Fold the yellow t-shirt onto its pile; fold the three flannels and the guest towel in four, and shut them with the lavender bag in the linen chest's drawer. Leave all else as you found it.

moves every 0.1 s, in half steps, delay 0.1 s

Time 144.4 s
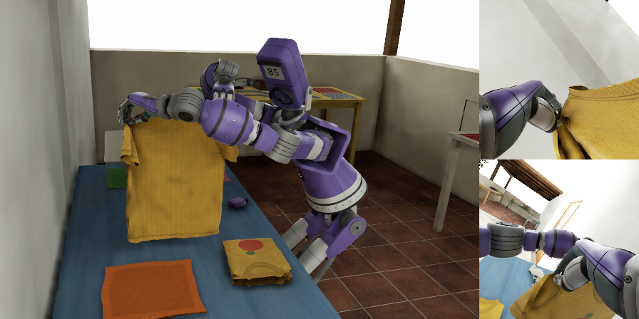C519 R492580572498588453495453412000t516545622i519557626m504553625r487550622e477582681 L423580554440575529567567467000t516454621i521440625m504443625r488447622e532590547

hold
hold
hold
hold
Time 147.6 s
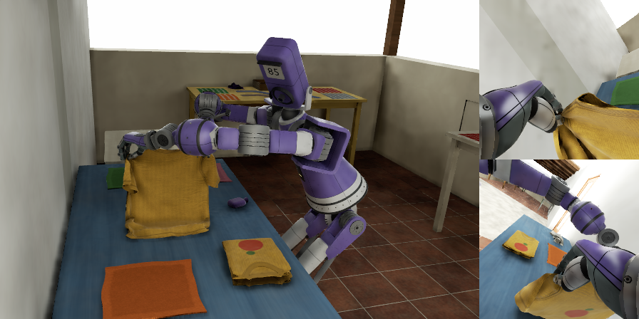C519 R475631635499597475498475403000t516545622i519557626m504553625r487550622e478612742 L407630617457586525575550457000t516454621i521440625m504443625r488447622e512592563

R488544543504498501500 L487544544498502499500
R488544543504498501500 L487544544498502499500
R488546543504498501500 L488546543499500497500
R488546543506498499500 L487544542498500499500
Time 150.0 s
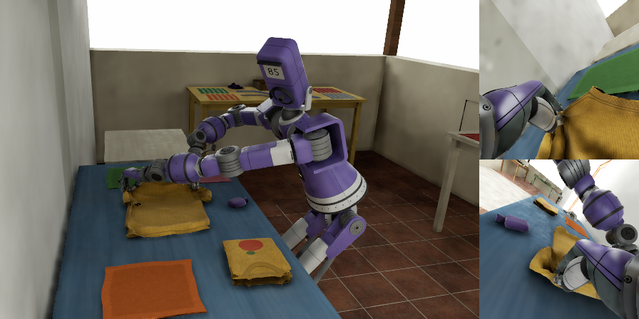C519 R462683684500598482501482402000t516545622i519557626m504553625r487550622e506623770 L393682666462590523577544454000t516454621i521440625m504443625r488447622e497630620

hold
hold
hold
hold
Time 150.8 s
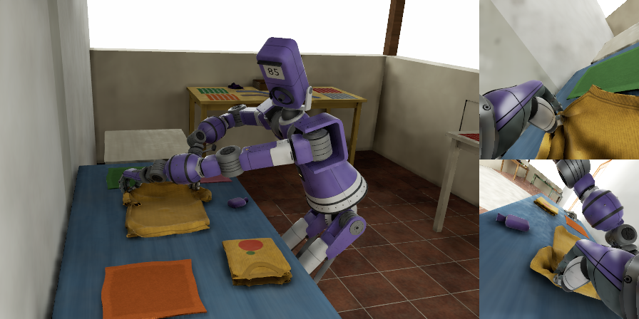C519 R462683685500598483501483402000t516545622i519557626m504554625r487550622e507623770 L393682666462590523577544454000t516454621i521440625m504443625r488447622e497631622

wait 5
R499500502t502519491i500483493m501494497 L501500503t502483492i499516494m500506497
R499500504t501509496i501489496m500497498r500503500 Lt501493497i499510497m500503499r500497500
R498500506t500492501i502502499m500507500r500512500 L499500504t499509502i500500499m500495500r500491500
R497500508t499491502i501501499m500504500r500507500 L498500506t499512503i500499500m500497501r500493500e503494535
R497500508t499485503i500507500m500509501r501510499 L500502507t499518503i500493500m500491500r500490500e504496529
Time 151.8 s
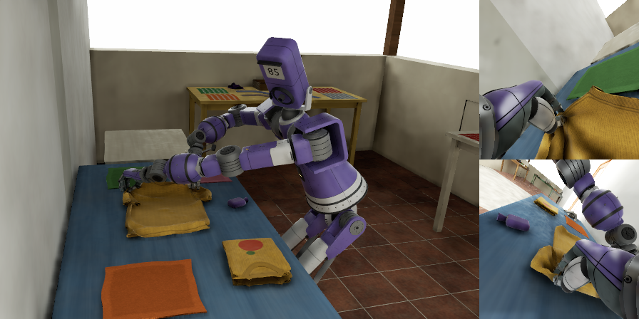C519 R462683685500598483501483402000t516542622i521557625m504557624r487557622e507623770 L393682667462590523577544454002t515458622i521441625m504441625r488442621e498631623

R498500506500498500500t499491502i500504501m500504501r501503500 L503502507499500497500t500511502i500496501m500497501r500497500e502500508
R499500504t500491500i500508500m500508500r500508500 L502502504t500509500i500493500m500493500r500493500
R498500503t500499500i500501500m500501500r500501500 L501502503500500500500t500501500i500499500m500499500r500498500
Rt500495500i500506500m500506500r500506500 L499498504t500505500i500494500m500494500r500493500
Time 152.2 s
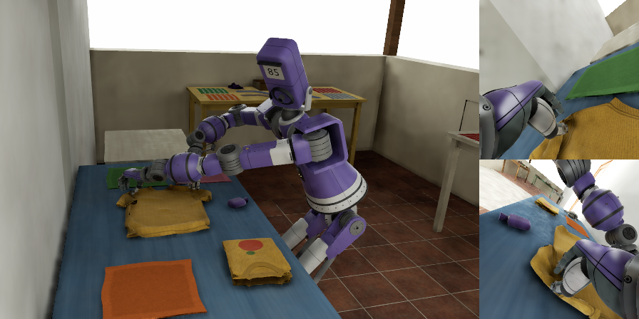C519 R462683687500598483502483402020t515529624i521564625m504564625r488565622e507623771 L394682668463590523577543454024t515473625i521434625m504434625r488434621e498631626

Rt500498500i500502500m500502500r500502500 Lt500501500i500498500m500498500r500498500
R502500501t500493500i500507500m500507500r500508500 Lt500505500i500494500m500494500r500494500
R500498500501500498500t500494500 L500496500e498500484
R498486499 L503484499498502499500e492496454
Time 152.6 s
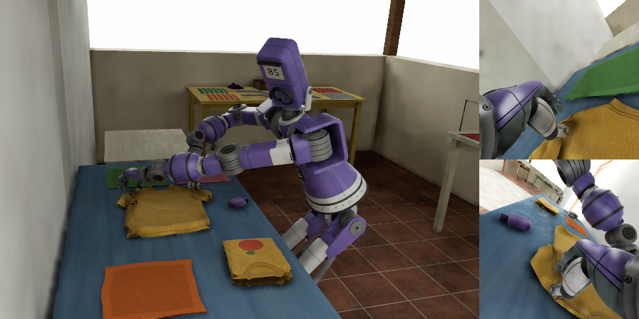C519 R462683687500599483502483401032t515523625i521570625m504571625r488572622e507623771 L394682668462590523577544454033t515477625i521429625m504429625r488428622e498631625

R496468495503500499500i500502500 L507468497498502496500e488484435
R495438489506500502500 L510442492497504493500e484458430
R491412484509500501500 L513416487496506492500e485438428
R491408482510500499500 L518412481495506489500e489434437
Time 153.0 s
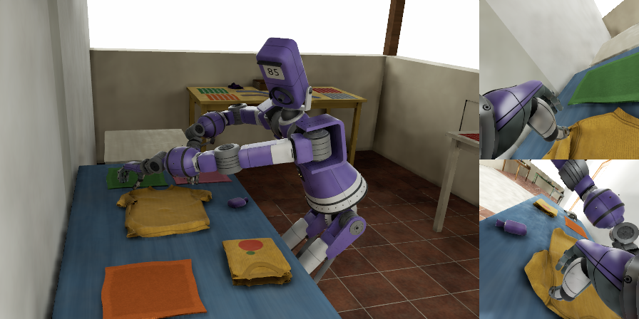C519 R461671685500599487502487401036t515521625i521572625m504572625r488573622e506620770 L395670667466592521577540450036t515478625i521428625m504427625r488427622e495623611

R492416480508500498500 L519418479495508489500e494442451
R496440478507500500500 L515440477495508489500
R499464476504500501500 L515464474496508492500
R501480469504500501500e474494481 L517480468496508492500
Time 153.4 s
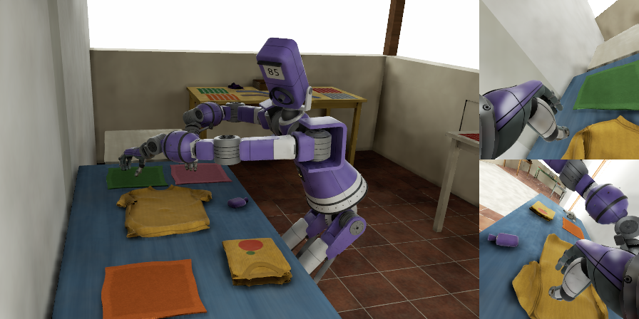C519 R459658681500600492502492400036t515521625i521572625m504572625r488573622e500618767 L399658662474595519577532444036t515478625i521428625m504427625r488427622e494614602

R503486466506502499500 L518484462496508492500
R507486461 L521486454496508492500
R508488455504502501500 L523486448494508491500
R509488451504502501500 L522488442494508491500
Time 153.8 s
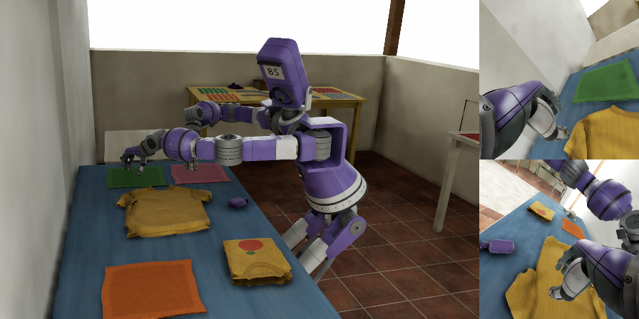C519 R460655673500600496500496400036t515521625i521572625m504572625r488573622e495618762 L404655652480597516575526439036t515478625i521428625m504427625r488427622e496611594

R510490445504504501500 L523488436496508492500
R514490440 L527492431494510494500
R514490435502504501500 L528492425494510494500e519490446
R517492432503504499500 L529492421494510491500
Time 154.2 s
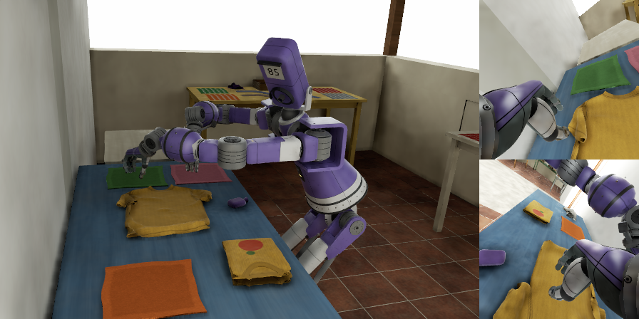C519 R463653660500600498498498400036t515521625i521572625m504572625r488573622e487618753 L409652638485598513572520433036t515478625i521428625m504427625r488427622e499610582

R517494427503504499500e460494445 L529492413494510491500
R519496421502506501500 L530494407494510494500
R520496420500506500500 L531496406494508494500
R520498422500504500500 L529498409494508494500
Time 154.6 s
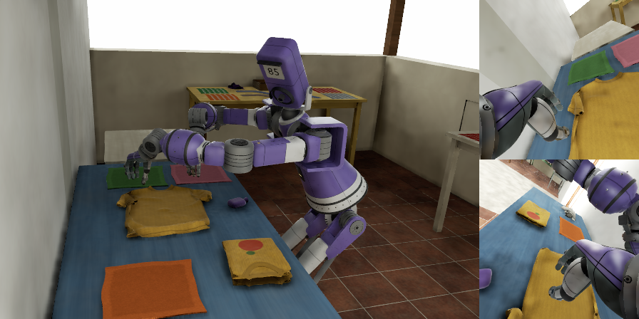C519 R466652646500600500494500400036t515521625i521572625m504572625r488573622e480618744 L415651621490599510568514428036t515478625i521428625m504427625r488427622e503609574

R519498428500504500500 L527498417494508494500
R516498443500504500500 L523500433496508495500e514494476
R512500460 L517500453497506498500
R506500477 L509500472497502498500
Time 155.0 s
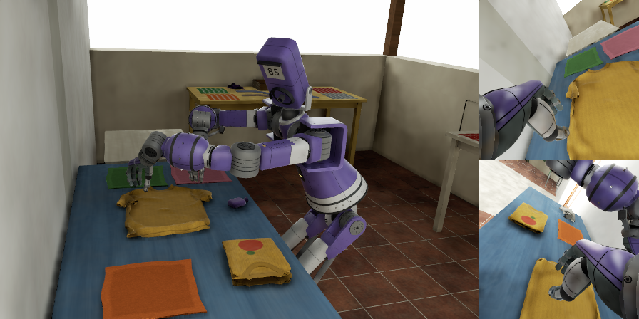C519 R470651632501600500492500400036t515521625i521572625m504572625r488573622e473618728 L421651604494600507564509424036t515478625i521428625m504427625r488427622e508609565

hold
hold
hold
R501502498500504500500 L498502499500496500500
